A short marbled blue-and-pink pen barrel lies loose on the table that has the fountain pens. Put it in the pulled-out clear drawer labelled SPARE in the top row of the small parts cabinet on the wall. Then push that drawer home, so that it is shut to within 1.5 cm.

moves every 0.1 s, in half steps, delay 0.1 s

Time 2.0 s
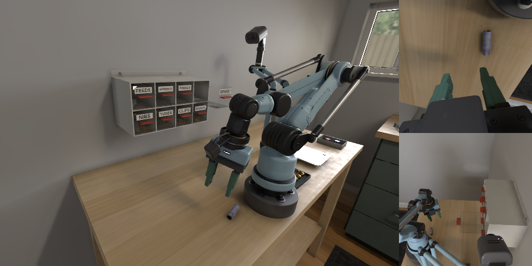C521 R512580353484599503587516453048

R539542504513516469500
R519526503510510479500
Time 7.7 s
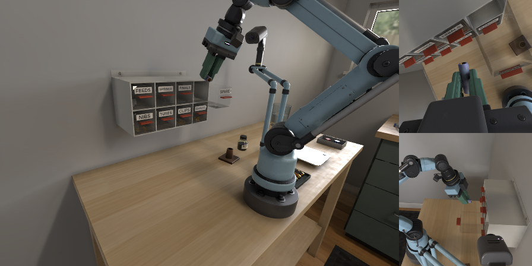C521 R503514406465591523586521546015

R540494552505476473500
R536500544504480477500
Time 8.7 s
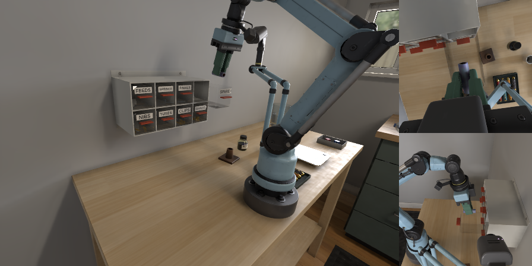C521 R513513420482596522576500565015

R483562517
R488572514498498499500
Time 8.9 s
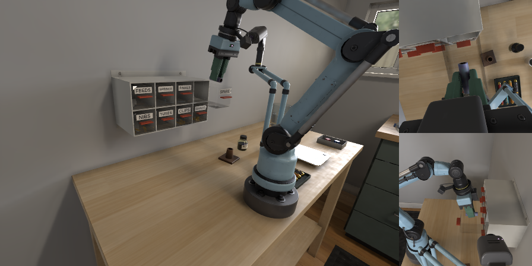C521 R511519422482596521576500565015

R492570509
R496558505500500500500
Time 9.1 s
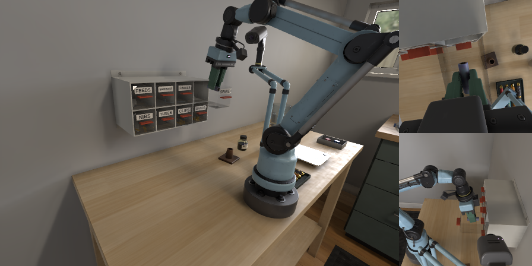C521 R510527423482596521576500565015

R497542503
R499530502
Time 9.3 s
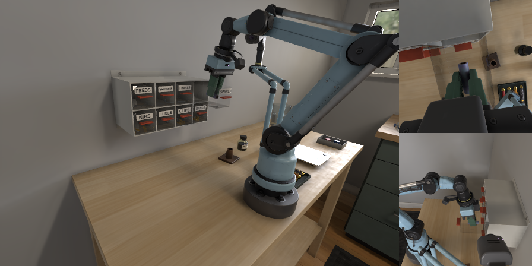C521 R510533424482596521576500565015

R499518502
R499510502
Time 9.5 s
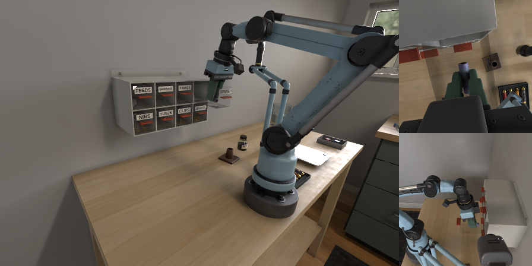C521 R510536424482596521576500565015

hold
hold
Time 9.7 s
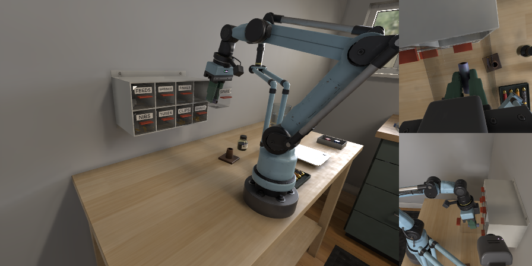C521 R509537424482596521576500565015

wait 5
R503500500500500500510
R503500500500500500508
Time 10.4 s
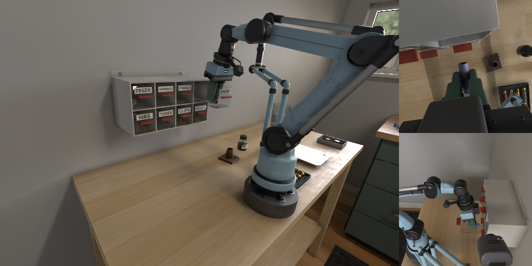C521 R509537424482596521576500565015

R500500500
hold
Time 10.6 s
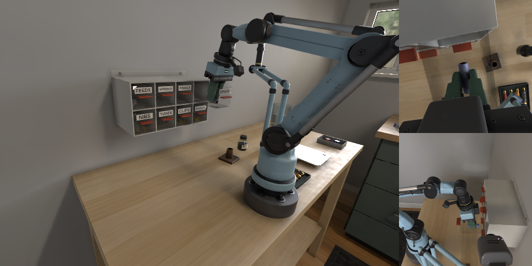C521 R510537424482596521576500565015

hold
hold
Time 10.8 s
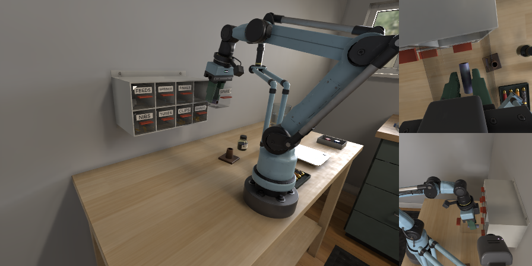C521 R510537424482596521576500565023

R503488497
R506468492
R510444488
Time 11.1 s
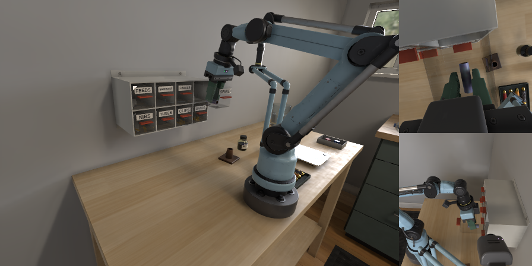C521 R510536424482596521576500565023

R514422483
R523418473498500499500
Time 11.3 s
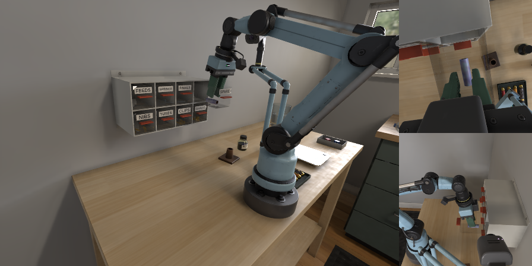C521 R511530423482596521576500565023

R536434457497500497500
R549464442495500496500
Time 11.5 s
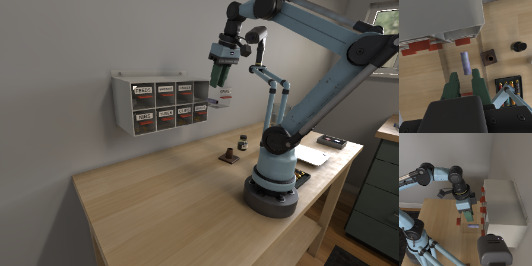C521 R513521420483596521576500565023

R557504436495500496500
R552540442495500496500
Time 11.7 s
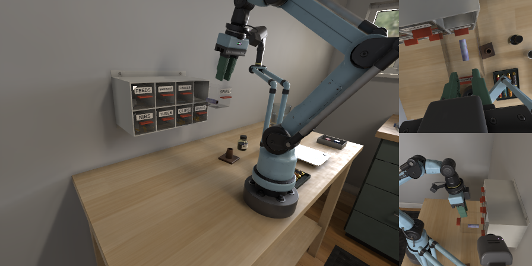C521 R518516414484597519576500565023

R536566457
R521572476
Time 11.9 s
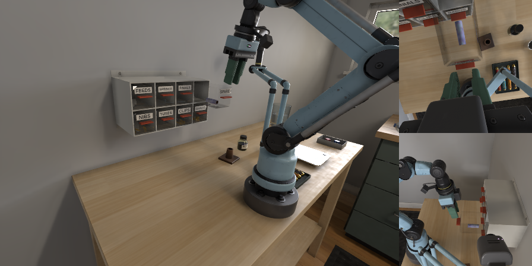C521 R524520407485597518576500565023

R506560492
R499536502
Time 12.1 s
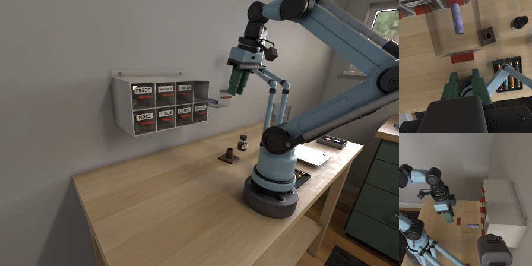C521 R526528404485597518576500565023

R499514502
R500502500
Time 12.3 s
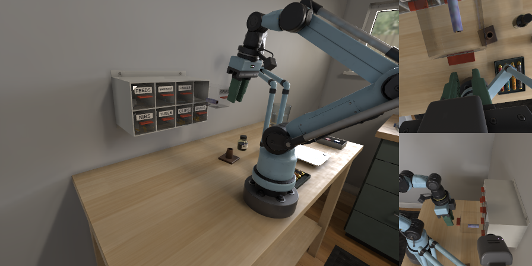C521 R526532405485597517576500565023

hold
hold
R492500509503500503500
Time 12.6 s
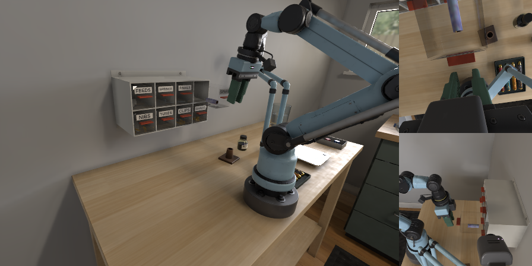C521 R526533404485597517576500565023

R483498520508500506500
R473498532514500512500
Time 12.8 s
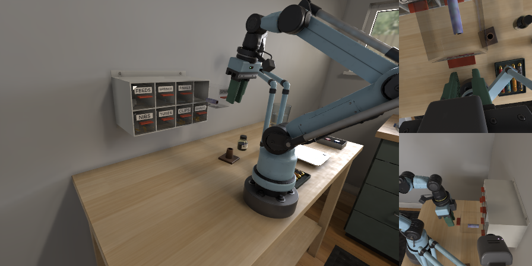C521 R525533406484597519576500565023

R466498540517500514500
R460498547520500517500
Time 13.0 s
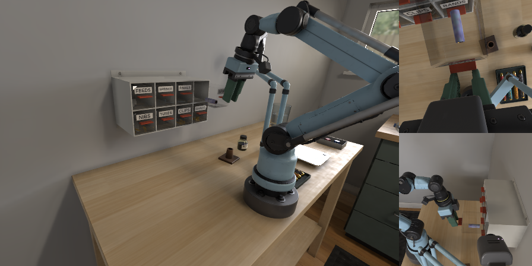C521 R522533410480595524576500565023

R453498552523500519500
R450498555524500521500
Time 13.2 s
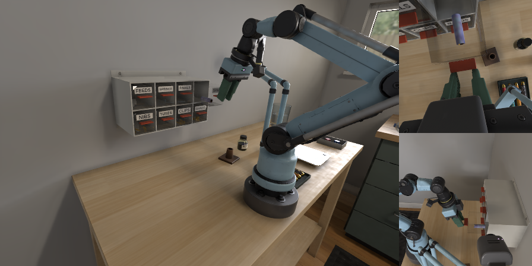C521 R518532415474591531576500565023

R453498555523500519500
R461500546520500517500
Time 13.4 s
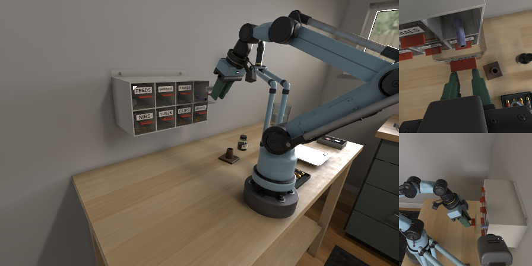C521 R512532421467586539576500565023

R469502537515500513500
R478502526511500509500
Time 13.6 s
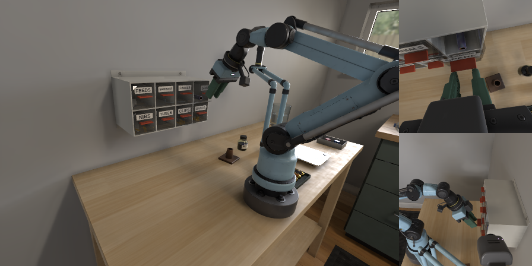C521 R508532426462581545576500565023

R486500517508500506500
R491500511506500505500
